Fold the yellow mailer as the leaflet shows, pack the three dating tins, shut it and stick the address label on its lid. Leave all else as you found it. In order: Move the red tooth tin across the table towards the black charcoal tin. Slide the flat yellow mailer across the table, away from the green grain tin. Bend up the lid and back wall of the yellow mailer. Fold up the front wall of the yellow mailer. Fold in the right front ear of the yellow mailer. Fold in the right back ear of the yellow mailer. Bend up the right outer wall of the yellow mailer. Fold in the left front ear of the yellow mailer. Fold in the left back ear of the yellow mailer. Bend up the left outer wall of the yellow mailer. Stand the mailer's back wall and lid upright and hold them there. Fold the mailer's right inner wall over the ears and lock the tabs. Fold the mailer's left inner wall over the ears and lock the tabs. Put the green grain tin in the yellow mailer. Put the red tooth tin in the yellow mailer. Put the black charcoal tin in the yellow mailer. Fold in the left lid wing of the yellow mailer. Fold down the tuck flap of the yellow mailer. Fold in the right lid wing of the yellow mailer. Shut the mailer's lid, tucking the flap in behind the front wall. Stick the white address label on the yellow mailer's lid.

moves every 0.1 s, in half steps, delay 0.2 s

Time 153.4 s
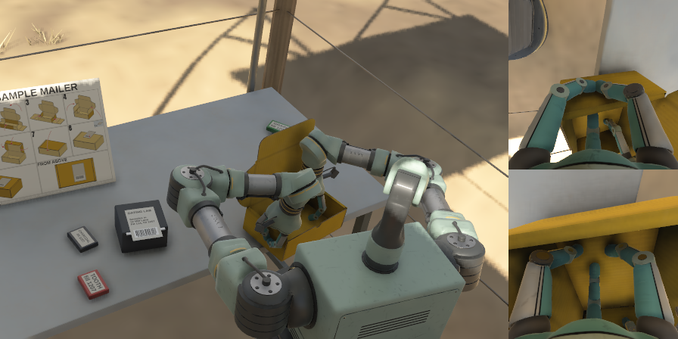C538 R574820608500600500506500400032t500474646i523515646m485512645e638759582 L549812569482597519407478528005t500510643i506501642m487492646e494747536

Rm494502503
Rt500497501m492502503
Ri506510506m491503503
R505548490m490503503
R505524490i507509506m488504503 L505494502
R505496490i508509507m487504504 L505498502500500500500
R503466490t500498501i509509506m487505504 L505502502
R500436489499500504500t500503500i501502503m498500502 L504502501
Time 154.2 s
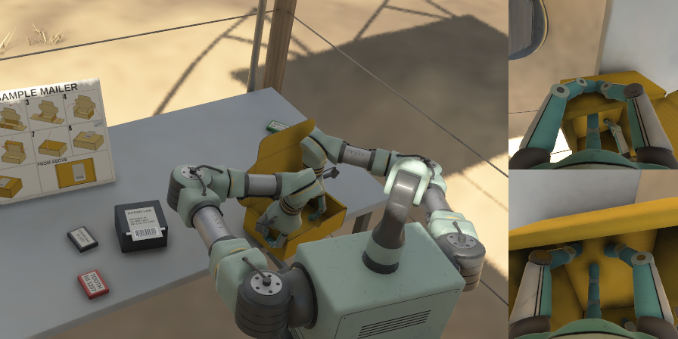C538 R574820608501600500506500400033t500473646i521514646m482511645e639759582 L549812569482597519407478528005t500510643i506501642m487492646e494747536

R485404478492496514500t500506500i490493498m506497499 L504502499
R465384462485492523500t500506500i486488496m508496499 L502502493t500483489i477509482m528517477
R436396440476488528500t500506500i489490497m507497499 Lt500482488i476509481m529518476
R413418425473486531500t500506500i492494498m506497499 Lt500480487i475510480m530519474
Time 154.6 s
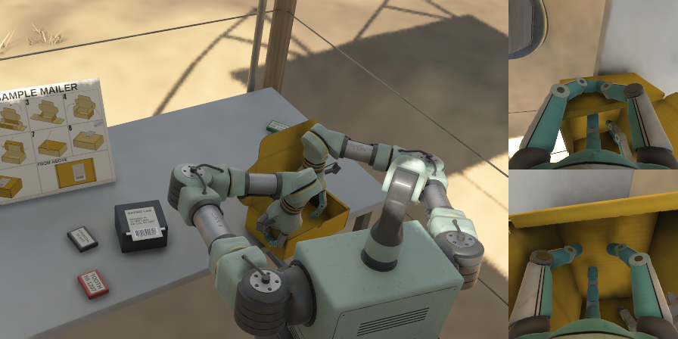C538 R574814607499600499506499400038t500474647i522516650m475513648e640755582 L550812570482597519407478528004t500510643i505501641m488492645e494747536

R396450414472484534500t500506500i494496499m506497500e454526497
R391474406473484536500t500506500i494496500m505497500e449550493
R391494399473484536500t500506500i495497500m505498500e447570488
R398502401474486535500t500506500i495497500m505497500
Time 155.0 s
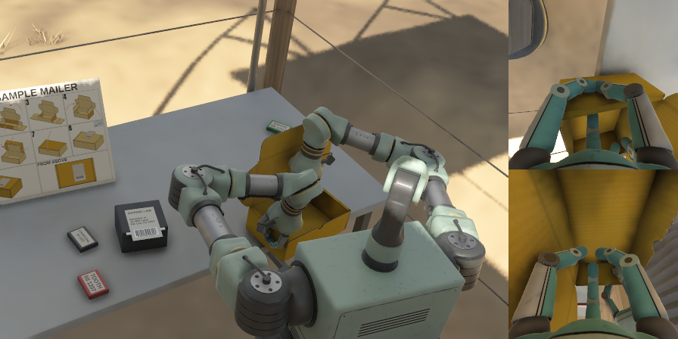C538 R562800598484598486514488402016t500482647i510506647m483509647e637752583 L550813569482597519407477528004t500510643i505501641m489492645e495747536

R426504425482490526500t500506499i497498499m505497499
R456502454t500506499m505497499
Rt500506500m505497500
hold
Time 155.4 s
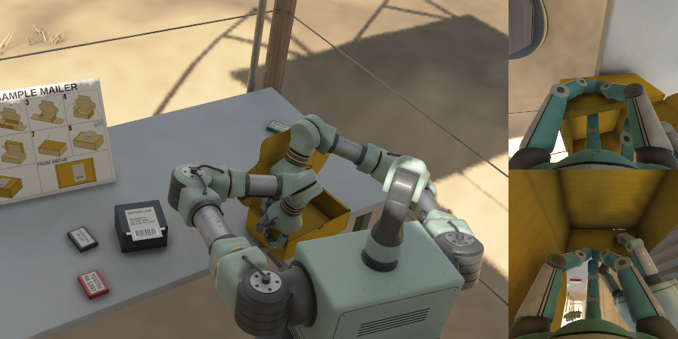C538 R546800583469591471525478405003t500489647i504503647m489506647e630762581 L550813570482597519407478528004t500510643i505501641m489492645e495747536

Rt500505499m505497499
Rt500508496i492494495m508496495
Rt500518489i479486484m521488485
Rt500527481i468480470m531482472
